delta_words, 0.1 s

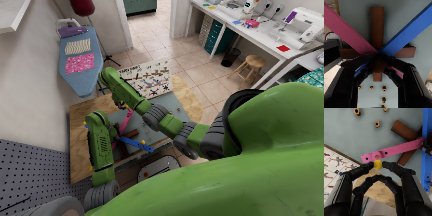R -257 628 401, 0 100 0, -54 0 -84, 14, tips 18 -15 145, 18 16 145, -18 6 146, -18 -4 146. L -303 710 209, -1 100 1, -43 -1 90, 12, tips 18 14 146, 18 -14 145, -18 -14 145, -18 16 146. Base. Camera 812, 0 86 51, 100 0 0

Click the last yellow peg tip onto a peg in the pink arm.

R down 2 away 3 tipaway 0 close 14t500524487i500466480m500466476r500535474 L left 1 down 7 near 1 tipaway 0 open 6t500503501i500498502m500497502r500502501 B500500500
